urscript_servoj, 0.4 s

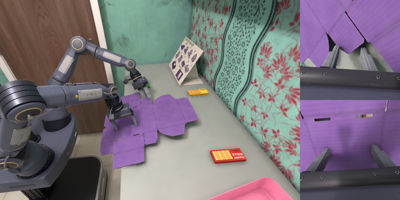R joints -9 38 25 94 -48 58 -35, 504 -42 821, 23 0 -97, -97 -1 -23, 92. L joints 13 38 12 78 8 43 25, 632 182 834, 38 -48 -79, -49 62 -62, 46. Torso joints 352. Base. Camera 588 -649 1402, 6 81 -58, 99 -11 -4
servoj([-0.1537, 0.6649, 0.4416, 1.6465, -0.8338, 1.0139, -0.6076]) # right
rq_move(42) # right
servoj([0.2219, 0.6637, 0.2064, 1.3666, 0.1328, 0.7453, 0.4314]) # left
rq_move(148) # left
set_torso([0.352])
set_base([0.000, 0.000, 0.0000])

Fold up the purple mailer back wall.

servoj([-0.1614, 0.6576, 0.4339, 1.6619, -0.8513, 0.9988, -0.5863]) # right
rq_move(43) # right
servoj([0.1710, 0.6879, 0.1923, 1.3463, 0.1209, 0.7307, 0.4748]) # left
